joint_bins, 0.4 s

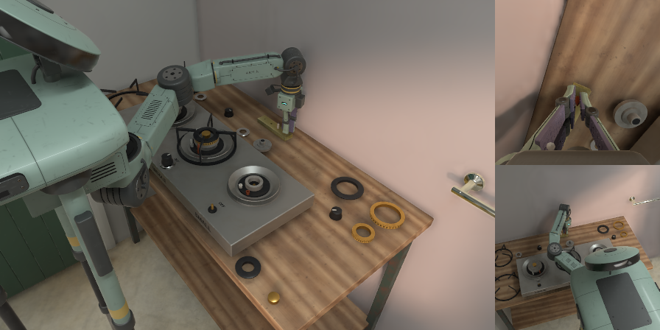R joints -42 101 88 72 -99 -95 37, 838 62 41, 0 0 -100, -92 -39 0, 6. Torso joints 610. Base. Camera 25 -737 840, 47 59 -65, 79 -62 1

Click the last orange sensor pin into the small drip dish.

128 130 126 126 127 126 129 0 128 128 128 128
